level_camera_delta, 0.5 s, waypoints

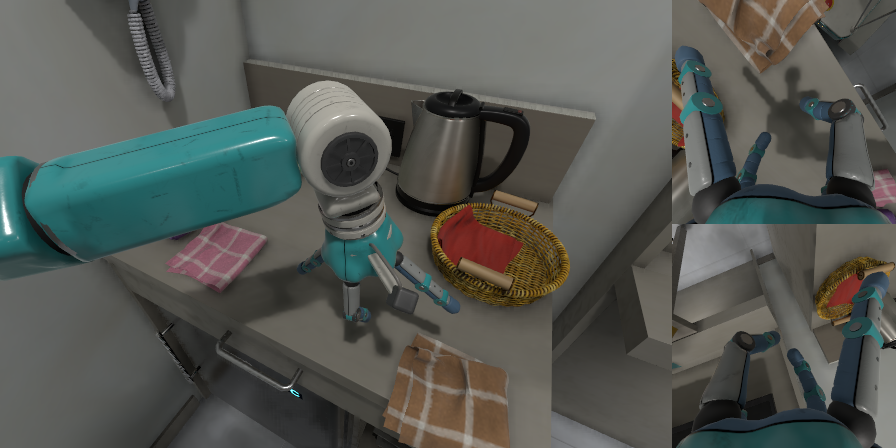R 364 213 99, 13 81 57, -6 -56 82, 16, tips 0 -15 123, 91 0 113, 0 14 123, -96 0 108. L 45 320 240, 21 97 7, -39 15 -91, 49, tips 0 32 123, 93 0 112, 0 -31 123, -97 0 108. Base. Head 13 41. Camera 531, 0 66 75, 100 0 0

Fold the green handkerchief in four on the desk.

R500500500500500500501t500499500i504500496m500501500r500500500 L378457648545485489501t500500500i504500496m500500500r500500500 B500500500 E501500
